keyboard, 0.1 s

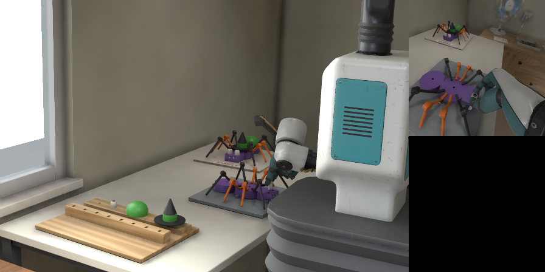R 209 588 1845, -37 90 22, 51 0 86, 4, tips 16 34 124, 16 60 125, 6 45 63, -10 43 56, -22 42 51. Base. Camera 663, 1 24 97, 100 -3 0

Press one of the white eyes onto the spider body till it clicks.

> x4
